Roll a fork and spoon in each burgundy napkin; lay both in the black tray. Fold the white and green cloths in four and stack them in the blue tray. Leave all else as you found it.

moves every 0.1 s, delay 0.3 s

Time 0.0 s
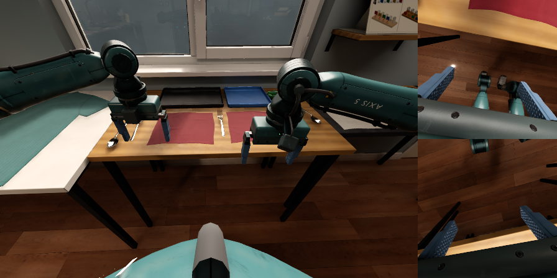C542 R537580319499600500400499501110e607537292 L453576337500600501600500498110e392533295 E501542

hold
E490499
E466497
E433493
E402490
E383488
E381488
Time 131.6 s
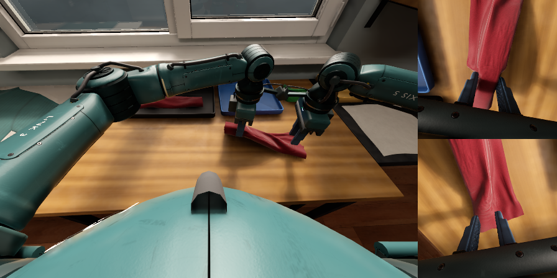C552 R565594327500600500520500598024e622538278 L523595336500600500480500402029e452544313 E500552

R500500500500500500497 L500500500500500500497
B500502500
R500500500500500500497 L500500500500500500497 B501508500
B502517500
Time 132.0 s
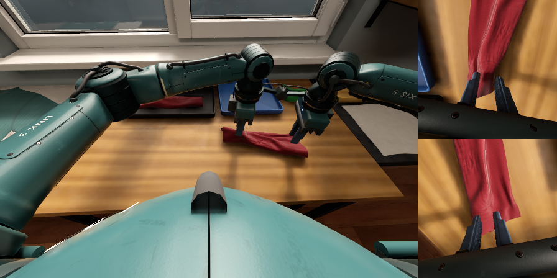C552 R565594327500600500520499598018e621538278 L523595336500600500480500402023e452544313 E500552

R499500500500500500497 L499500500500500500497 B503524500
B503528500
R500500500500500500497 L500500500500500500497 B503530500
B503530500
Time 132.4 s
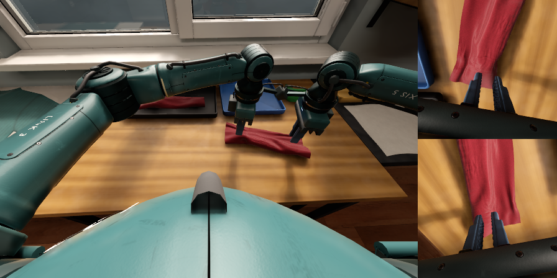C552 R565594327500600500520500598012e620538278 L523595336500600500480500402017e450544313 E500552

R500500500500500500497 L500500500500500500497 B503526500
R500500500 B503520500
L501500500500500500497 B502513500
hold
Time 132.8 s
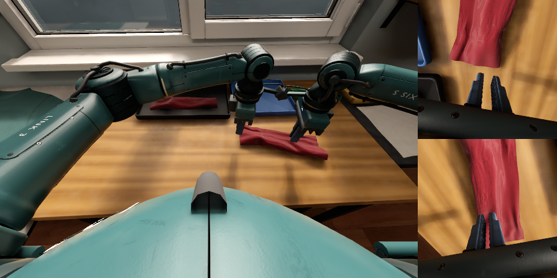C552 R565594327500600501520499598003e620538278 L523595336500600500480500402011e451544313 E500552

L500500500500500500497
hold
hold
hold
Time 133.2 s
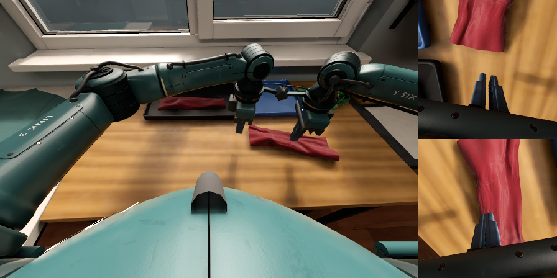C552 R565594327500600501520499598000e622538278 L523594336500600500480500402002e452544313 E500552

hold
hold
R503500499500500500540 L503500499500500499540
R506500498500500500540 L507500499499500498540
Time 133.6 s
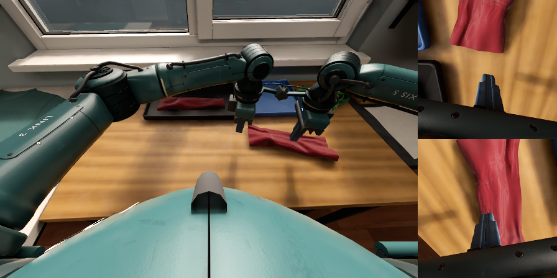C552 R565594327500600501520499598000e622538278 L523595336500600500480500402000e452544313 E500552

R509500498500501500540 L512500498499501496540
R512500497500501500540 L516500498499501495540
R515500496500501500540 L519500497499501494540
R518500495500502500540 L521500496499502494540
R518500495500502500533 L521499497499502493500
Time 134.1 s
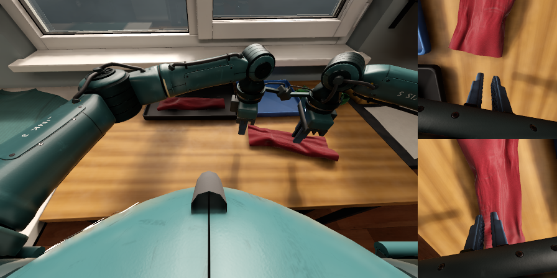C552 R568594327500600501521499598021e623538275 L527595335504600499480500402024e454545313 E500552

R518500495 L522499497498501493500
R518500495500501500500 L522500497498501493500
R518500495500502500500 L522500496499502493500
R518501496 L521499496499502493500
